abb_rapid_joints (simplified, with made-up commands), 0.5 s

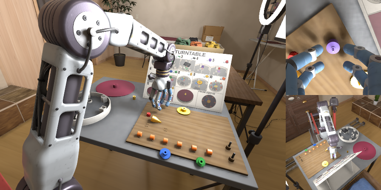R joints 6 15 96 -4 70 11, 802 -65 796, -1 -6 -100, 97 -26 1, 35, tips 18 -26 147, 18 26 147, -18 26 147, -18 -26 147. Torso joints 62. Base. Camera 246 -306 1168, 75 47 -48, 55 -83 5
MoveAbsJ [5.6,14.7,95.8,-3.9,69.8,10.8], v10, fine, tool0;
g_MoveTo 35.4;
Set_thumb [18.1,-25.6,147.0];
Set_index [18.4,25.8,146.5];
Set_middle [-18.4,26.4,146.9];
Set_ring [-18.4,-26.4,146.9];
Set_torso [61.7];
Set_base [0.0,0.0,0.0];

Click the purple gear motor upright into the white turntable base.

MoveAbsJ [5.6,14.9,96.6,-3.9,68.8,10.8], v20, fine, tool0;
g_MoveTo 27.3;
Set_thumb [18.1,-19.1,147.0];
Set_index [18.4,20.8,146.5];
Set_middle [-18.4,20.4,146.9];
Set_ring [-18.4,-20.4,146.9];
Set_base [0.0,-0.2,0.0];
